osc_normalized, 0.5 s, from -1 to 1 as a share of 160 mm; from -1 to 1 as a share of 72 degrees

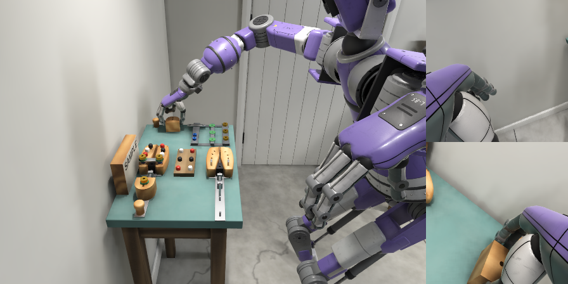R 606 -310 40, 0 0 -100, 100 8 0, 48, tips 15 15 124, 24 79 125, 6 79 125, -10 40 62. L 269 441 332, -1 0 -100, -98 -18 0, 96, tips 15 12 123, 21 -106 124, 4 -106 125, -13 -107 122. Base. Camera 438 709 573, 1 -85 -52, -100 -1 0

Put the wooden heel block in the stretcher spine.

[-0.157, 0.327, 0.167, 0.004, 0.006, -0.354, 0.30, 0.000, 0.000, 0.000, 0.000, 0.000, 0.000, 0.000, 0.000, 0.000, 0.000, 0.008, -0.031, 0.000, 0.000, 0.000, 0.000, 0.000, 0.000, -1.00, 0.000, 0.000, 0.000, 0.000, 0.000, 0.000, 0.000, 0.000, 0.000, 0.000, 0.000, 0.000, 0.000, 0.000, 0.000]
